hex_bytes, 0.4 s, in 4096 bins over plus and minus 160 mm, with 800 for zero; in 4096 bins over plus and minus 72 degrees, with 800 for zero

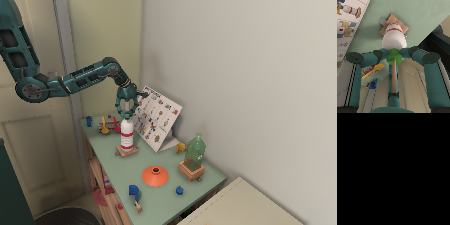R -163 371 704, 0 100 0, -72 0 -70, 23, tips 0 -20 151, 18 11 152, -16 9 152. Base. Camera 587, 5 43 90, 99 -11 0

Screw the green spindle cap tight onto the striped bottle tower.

800809800803801896F1E800800800800800800800800800800800800
